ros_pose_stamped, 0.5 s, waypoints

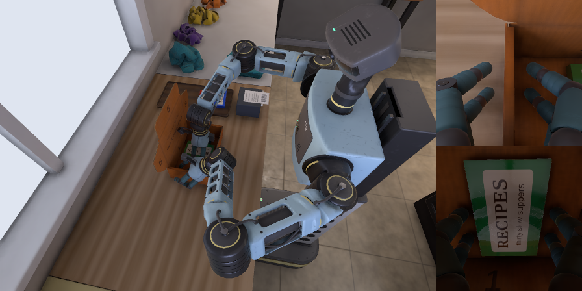R 466 -23 18, 2 0 -100, -4 -100 0, 96, tips 19 -56 131, 19 56 131, -19 56 131, -19 -56 131. L 507 114 44, 70 -3 -72, -4 -100 0, 40, tips 18 28 131, 19 -28 131, -19 -28 131, -19 28 131. Base. Camera 293 508 846, 11 -56 -82, -98 -18 -1
right_pose: {position: {x: 0.4655, y: -0.0232, z: 0.0180}, orientation: {x: 1.000, y: -0.021, z: 0.010, w: 0.000}}
right_gripper: {position: 0.0961}
right_thumb: {thumb_x: 0.0189, thumb_y: -0.0563, thumb_z: 0.1313}
right_index: {index_x: 0.0186, index_y: 0.0560, index_z: 0.1311}
right_middle: {middle_x: -0.0186, middle_y: 0.0559, middle_z: 0.1311}
right_ring: {ring_x: -0.0186, ring_y: -0.0559, ring_z: 0.1312}
left_pose: {position: {x: 0.5067, y: 0.1135, z: 0.0445}, orientation: {x: 0.927, y: -0.019, z: 0.376, w: 0.008}}
left_gripper: {position: 0.0396}
left_thumb: {thumb_x: 0.0184, thumb_y: 0.0279, thumb_z: 0.1310}
left_index: {index_x: 0.0186, index_y: -0.0279, index_z: 0.1312}
left_middle: {middle_x: -0.0186, middle_y: -0.0277, middle_z: 0.1312}
left_ring: {ring_x: -0.0186, ring_y: 0.0283, ring_z: 0.1310}
base: {forward: 0.0000, left: 0.0000, turn_left: 0.000}

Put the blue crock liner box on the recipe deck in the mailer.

right_pose: {position: {x: 0.4625, y: -0.0411, z: 0.0988}, orientation: {x: 0.997, y: -0.061, z: 0.050, w: 0.001}}
right_thumb: {thumb_x: 0.0188, thumb_y: -0.0561, thumb_z: 0.1313}
right_index: {index_x: 0.0186, index_y: 0.0570, index_z: 0.1309}
right_middle: {middle_x: -0.0186, middle_y: 0.0571, middle_z: 0.1309}
right_ring: {ring_x: -0.0186, ring_y: -0.0562, ring_z: 0.1311}
left_pose: {position: {x: 0.5067, y: 0.1134, z: 0.0444}, orientation: {x: 0.927, y: -0.019, z: 0.376, w: 0.007}}
left_gripper: {position: 0.0398}
left_thumb: {thumb_x: 0.0184, thumb_y: 0.0282, thumb_z: 0.1302}
left_index: {index_x: 0.0186, index_y: -0.0279, index_z: 0.1315}
left_middle: {middle_x: -0.0186, middle_y: -0.0280, middle_z: 0.1313}
left_ring: {ring_x: -0.0186, ring_y: 0.0285, ring_z: 0.1310}
